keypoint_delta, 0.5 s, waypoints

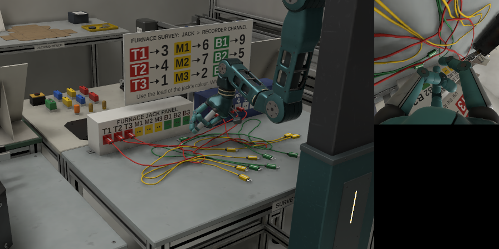R 49 662 1539, -67 70 -24, -66 -71 -24, 22, tips 0 29 105, 12 7 153, -12 7 153. Base. Camera 730, 1 39 92, 100 -3 0

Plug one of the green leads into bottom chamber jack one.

R503517516505500492511508491t500500501i500500500m500500500 B500500500
